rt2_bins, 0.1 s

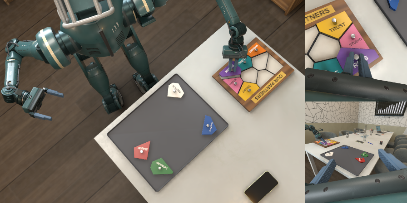R 263 -321 1025, 68 73 -7, 71 -64 28, 110. L 424 498 814, 49 -28 -83, -50 -87 0, 13. Base. Camera 829 -30 2271, -29 7 -95, 46 88 -8

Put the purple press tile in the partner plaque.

0 128 128 128 128 128 128 0 128 128 128 128 128 128 239 128 128 128
